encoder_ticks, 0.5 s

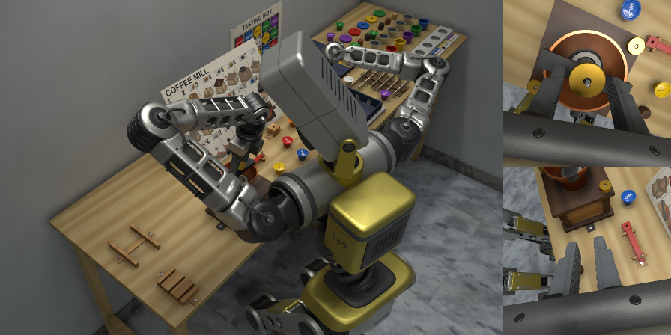R joints 101 69 -91 116 -45 66 -54, 366 -143 235, -8 74 -67, 100 10 -1, 17. L joints 131 26 -109 128 -72 76 118, 321 82 197, 20 9 -97, 41 -91 0, 48. Torso joints 320. Base. Camera -487 640 1140, 57 -43 -70, -60 -80 0
3195,2833,1017,3364,1541,2800,1431,17,3535,2346,808,3505,1233,2911,3387,48,320,0,0,2048

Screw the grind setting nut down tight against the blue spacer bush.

2962,2694,1035,3361,1770,2555,1129,17,3476,2401,824,3435,1330,2921,3265,48,318,0,0,2048
